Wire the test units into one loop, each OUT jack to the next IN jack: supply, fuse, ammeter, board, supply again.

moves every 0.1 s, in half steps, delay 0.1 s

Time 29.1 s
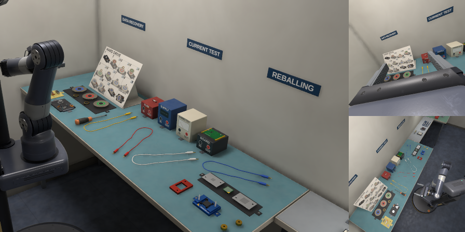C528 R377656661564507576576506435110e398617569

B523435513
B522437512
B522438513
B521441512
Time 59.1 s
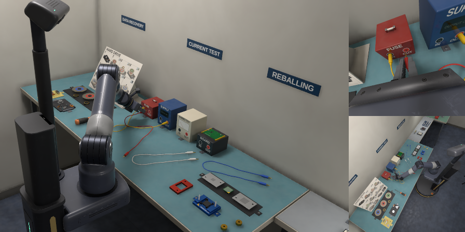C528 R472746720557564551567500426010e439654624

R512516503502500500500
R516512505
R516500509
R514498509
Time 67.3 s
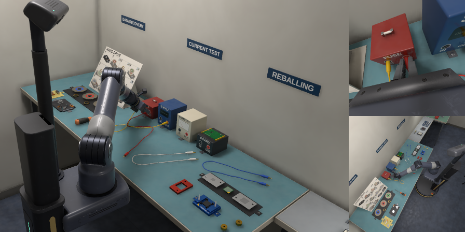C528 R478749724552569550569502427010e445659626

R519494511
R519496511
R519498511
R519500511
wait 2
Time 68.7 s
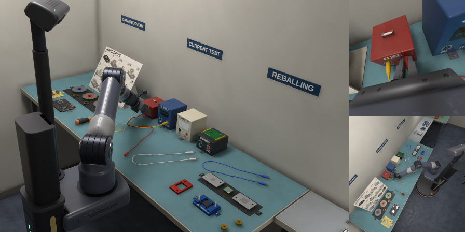C528 R479750725552567552569503428016e445659627

R489480487
R473464473500502502500
R466454458504512506500
R469456444505524514500
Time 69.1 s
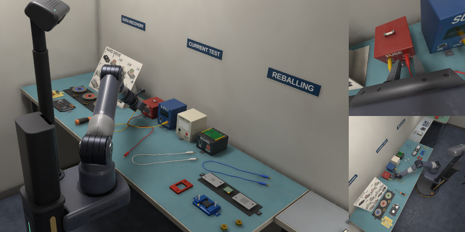C528 R475744720553568551566505425034e442652623

R484470431505540520500
R496486424505554526500
R502496422507562526500
R504500426507564524500
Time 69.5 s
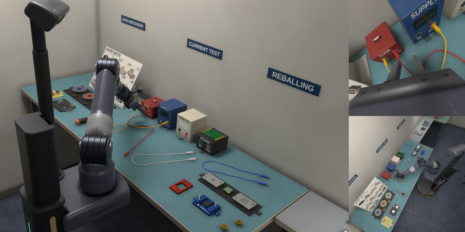C528 R473739705556575534533517407034e440644617

R504502426505566524500
R502500428505568524500
R500500432505566522500
R498502434503566520500
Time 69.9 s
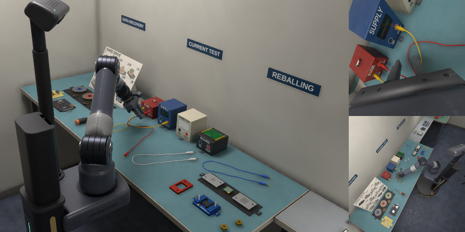C528 R473740690554584510482523404034e441641615

R497500436501568518500
R495500436499568516500
R493500436497566514500
R494498434495568514500
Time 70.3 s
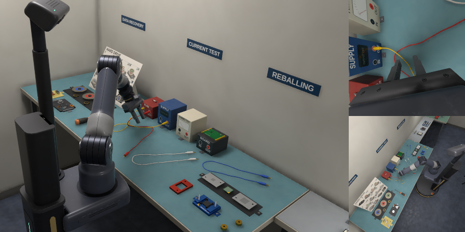C528 R472740676542590485435518426034e444641614

R493498436491568514500
R491500435489566513500
R489500435485566511500
R490498433481566509500
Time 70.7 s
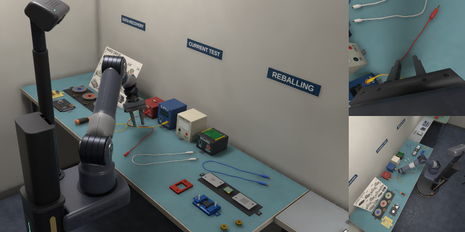C528 R470740662520590462406507466034e449641614

R492498431477564509500
R490498429473562511500
R488498429469560510500
R488500429465556510500
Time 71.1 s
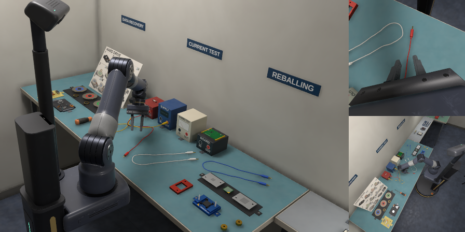C528 R467740647491581442401498513034e457643614

R487504437466546508500
R485510443468538506500
R482520453480522505500
R484526461490510503500
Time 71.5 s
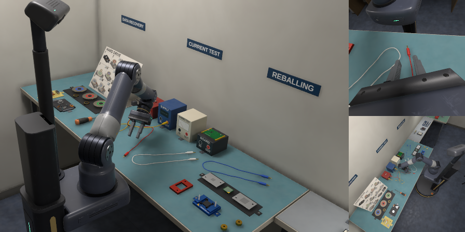C528 R464742636470566431408500540034e463647616

R489518477
R497506490
hold
hold
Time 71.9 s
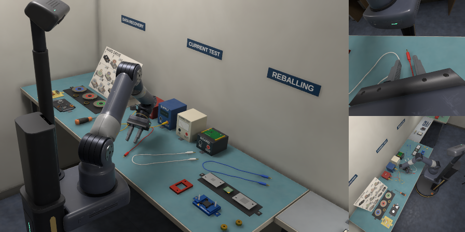C528 R463745633468564430409500541034e463648616

hold
R495510486500498500500
R488524471
R482534463500498500500
R482536463
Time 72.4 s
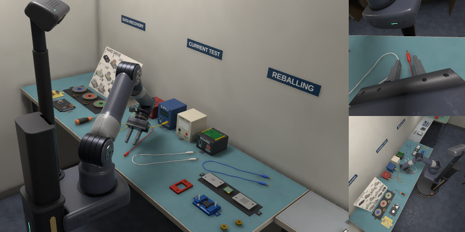C528 R461748629469564430409500541034e462648616

R486532469500498500500
R491526479
R495524486
R497522488
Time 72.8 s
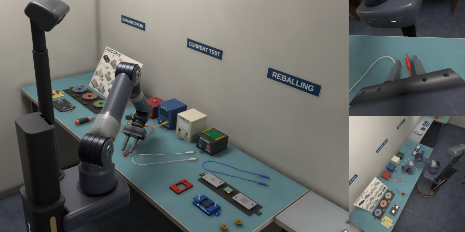C528 R458755624470564429408500540034e462649617

R498514492
hold
R500502498502500500466
hold
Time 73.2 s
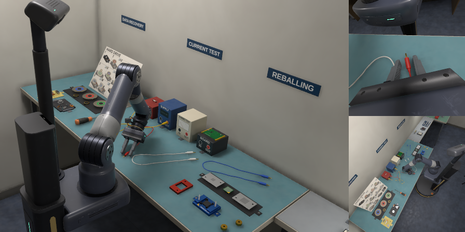C528 R458757623470564429408500540034e462650618

hold
hold
hold
hold
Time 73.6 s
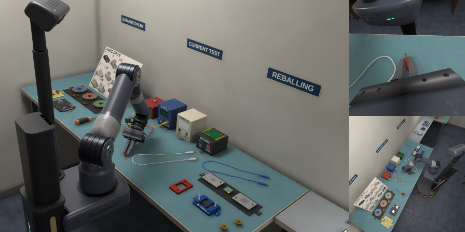C528 R458757623470564430408500539011e462650618

hold
hold
R500474498
R502450500500496500500
R514440503500480500500
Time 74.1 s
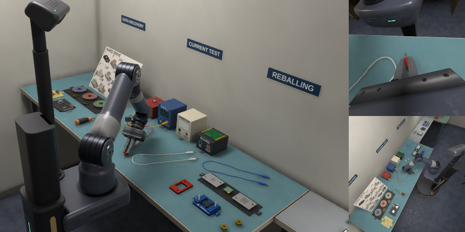C528 R458752623471564429408500538010e461647616

R528446507500462500500
R545460516500444500500
R557476525498436500500
R561484529500432498500
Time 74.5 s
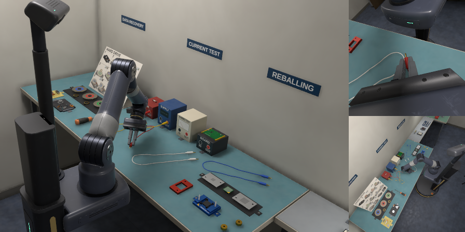C528 R467744627498564423400499502010e456644615

R561488529500430498500
R559490529500430500500
R556492531500430500500
R554492531500428498500
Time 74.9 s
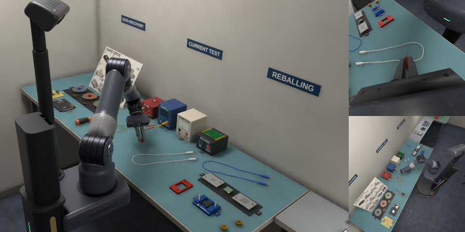C528 R480742634537564433413499452010e450643615

R552492533502430498500
R550494533502430500500
R550494535502430500500
R548494537500430498500
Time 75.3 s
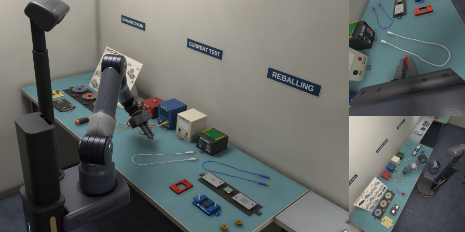C528 R492741642566565461449500414010e447638611

R544494540500430498500
R544496544502430500500
R542496544502432500500
R542496546502430500500
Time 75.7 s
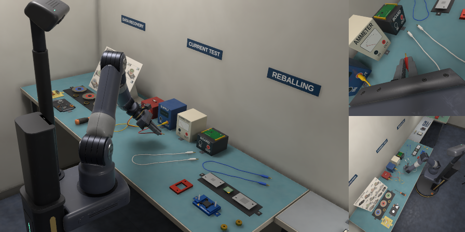C528 R501740652577564499499500400010e449632605

R539496548502430500500
R539498548500432500500
R539502548500436498500
R538508544502442500500
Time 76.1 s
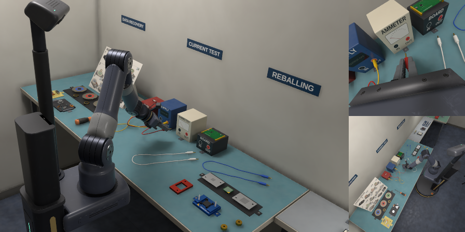C528 R509740663567564537548499413010e457630600

R534516538502452500500
R533526528500472500500
R529534520
R517522511
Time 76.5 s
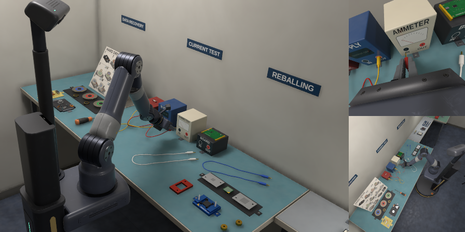C528 R516746670557565551567499426010e466634602

R506506502502500500500
hold
hold
hold
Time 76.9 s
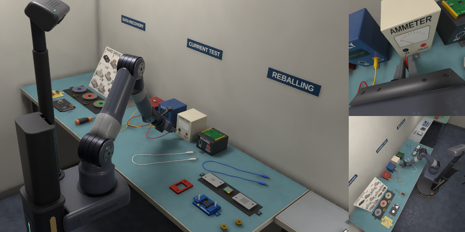C528 R517747671557564552567500426010e466635603

R504506500
R510512505
R514510509
R514504509500502500500
R512498507
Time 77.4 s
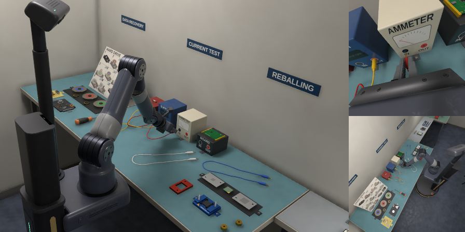C528 R519749673557564551567500426010e468637605

R510498507
R510498507
R512496507
hold
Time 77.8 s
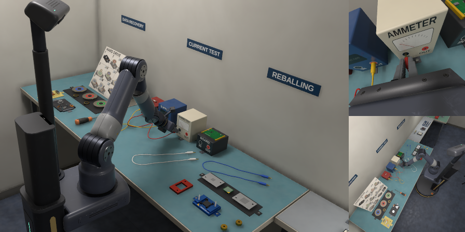C528 R521749674557565551567500426010e469638605

R506496502
hold
hold
R510496505
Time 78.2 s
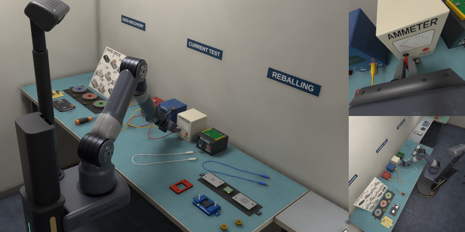C528 R521749675556565551567500426010e469638605

R515496511
R517496513
R519494515
R519496513
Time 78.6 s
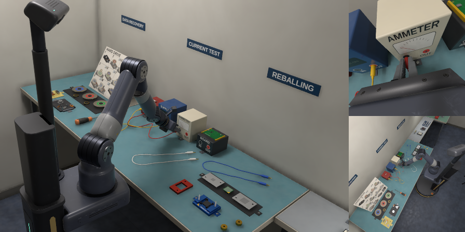C528 R522749676556566550567500426010e470639606

R514496509
hold
hold
R510496505
R504496502
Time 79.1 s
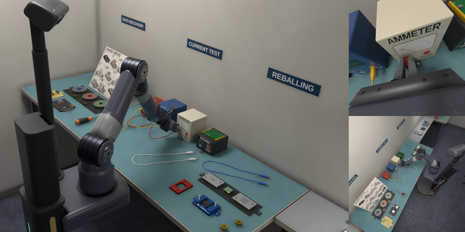C528 R523749676556566551567500426010e470639606

R500496498
R498496496
R496496494
hold
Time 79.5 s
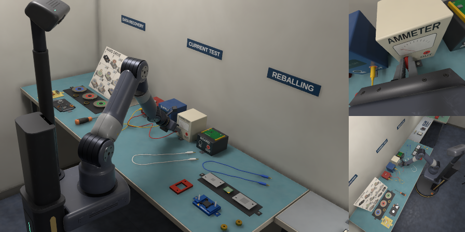C528 R523749676557565551567500426010e470639606

hold
R498496496500500500514
R498494496500500500524
R487482487
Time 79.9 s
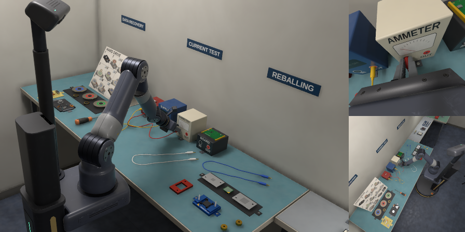C528 R523749676557565551567500426016e470639605

R475470475500502500500
R468460458502504500500
R473456442502510500500
R504472418502526500500
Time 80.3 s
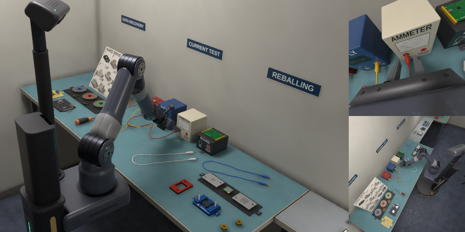C528 R517742669558564550565501424034e464631599

R535490400502540500500
R540496392502544500500
R528494391500544500500
R521500403498538500500
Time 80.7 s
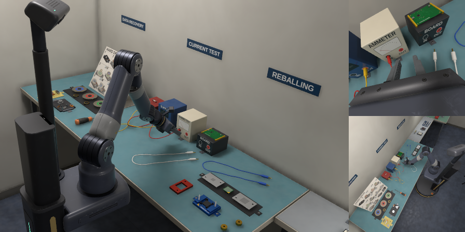C528 R523739648570564533542502409034e464627593

R524508421498532500500
R529522453498522500500
R529532480498512500500
R520524493
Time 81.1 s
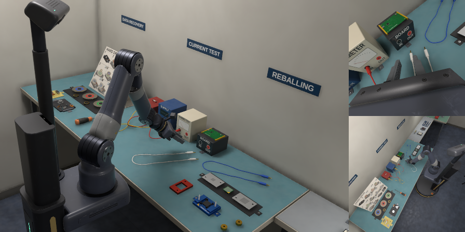C528 R528742635575564518523501403034e468629594

R506506498500502500500
hold
hold
hold
